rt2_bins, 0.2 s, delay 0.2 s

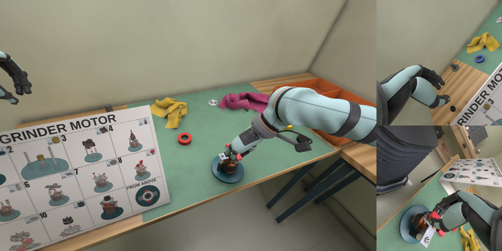R 435 -190 123, 22 -14 -96, -15 97 -18, 10, tips 13 27 104, 20 50 105, 5 50 105. L 484 307 327, 0 0 -100, -99 -12 0, 23, tips 13 -22 104, 20 -57 105, 5 -57 106. Base. Camera 175 -9 506, 72 -8 -69, -10 -100 2

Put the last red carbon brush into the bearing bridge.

0 127 129 128 128 128 128 255 128 128 128 128 128 128 128 128 128 128 128 128 128 128 128 183 128 128 128 128 128 128 128 128 128 128 128 128
